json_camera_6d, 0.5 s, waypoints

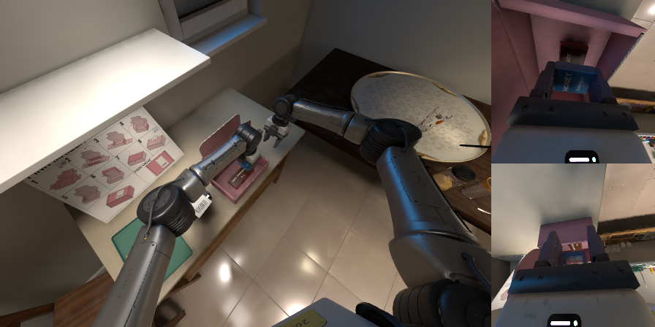R 117 -101 737, -20 66 73, 76 57 -30, 44. L 7 -7 711, 0 48 88, 76 57 -31, 56. Base. Head -22 61. Camera 1490, 0 -48 -88
{"right": {"position": [0.117, -0.101, 0.737], "rotation": [0.612, -0.493, 0.618, 0.764, 0.569, -0.304], "gripper": 0.044}, "left": {"position": [0.007, -0.007, 0.711], "rotation": [0.646, -0.666, 0.372, 0.763, 0.567, -0.310], "gripper": 0.056}, "base": [0.000, 0.000, 0.000], "head": [-0.383, 1.072]}

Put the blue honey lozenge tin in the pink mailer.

{"right": {"position": [0.118, -0.100, 0.738], "rotation": [0.612, -0.493, 0.618, 0.764, 0.569, -0.304], "gripper": 0.044}, "left": {"position": [0.007, 0.017, 0.755], "rotation": [0.647, -0.666, 0.371, 0.762, 0.567, -0.313], "gripper": 0.052}, "base": [0.000, 0.000, 0.000], "head": [-0.374, 1.072]}
